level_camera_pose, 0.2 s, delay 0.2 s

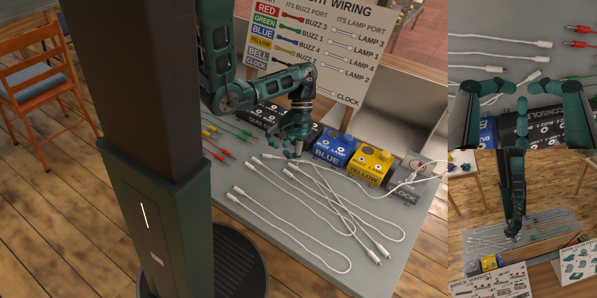R 183 726 731, -26 97 3, -36 -12 93, 21, tips 0 -20 136, 16 9 136, -15 9 136. Base. Camera 781, 0 70 71, 100 -1 0
R546681433474597503464488593021t500500500i500500500m500500500 B500500500

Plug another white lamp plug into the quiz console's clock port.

R547682435451586509472475593023i502501500m498501501
